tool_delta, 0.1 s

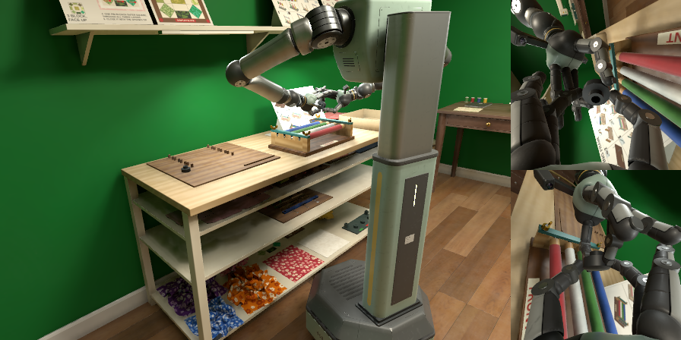R 338 281 1717, -95 26 -15, -30 -71 64, 34, tips 0 -26 144, 23 91 139, 0 26 146, -23 91 138. L 324 276 1711, 72 26 65, -38 92 5, 37, tips 0 29 145, 23 -79 144, 0 -26 147, -23 -85 143. Base. Camera 503, -2 34 94, 100 5 0

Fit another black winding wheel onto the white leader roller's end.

R500500500500500500485t500514496i500498501m500477493r500493504 L500500500500500500499t500501500i500501500m500499500r500499500 B500500500
